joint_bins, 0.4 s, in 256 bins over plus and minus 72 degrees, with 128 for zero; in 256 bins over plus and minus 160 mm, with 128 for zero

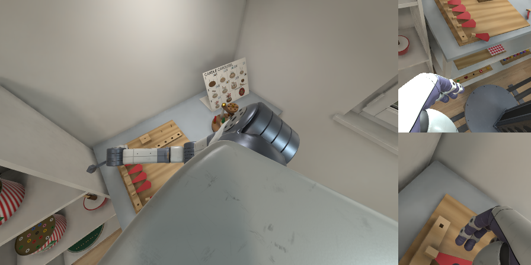R joints 26 8 -39 78 -9 -71 63, 603 -92 859, 3 6 -100, 93 -37 0, 24, tips 15 27 124, 24 66 125, 6 67 125, -10 40 66, -21 39 59. L joints -57 39 48 133 95 -92 -11, 152 333 1036, -57 -36 -74, -79 49 37, 96, tips 15 12 123, 21 -106 124, 4 -106 125, -13 -107 122, -28 -104 102. Torso joints 849. Base. Head -58 55. Camera 89 -62 1550, 30 -49 -82, -85 -53 0

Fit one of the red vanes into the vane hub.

133 123 126 118 127 131 130 65 128 128 128 128 128 128 128 128 128 128 128 128 128 128 128 128 128 128 128 128 128 128 255 128 128 128 128 128 128 128 128 128 128 128 128 128 128 128 128 128 128 128 128 128
